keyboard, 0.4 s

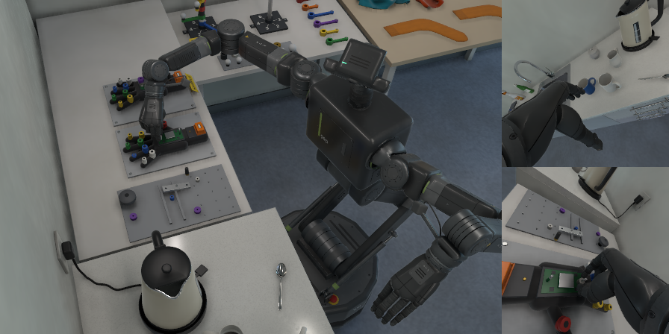R -265 1329 1179, 0 100 -5, -9 -5 -99, 6, tips 15 31 124, 16 60 126, 7 45 63, -10 42 56, -22 42 51. L 356 1052 480, 0 100 0, 83 0 55, 96, tips 15 12 123, 21 -106 124, 4 -106 125, -13 -107 122, -28 -104 102. Base. Camera 2250, 3 78 62, 100 -4 0

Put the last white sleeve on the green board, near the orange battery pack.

R> d26 r36 s28 q2 z3 index -1 2 0 middle 0 -1 6 ring 0 -2 6 little 0 -1 4
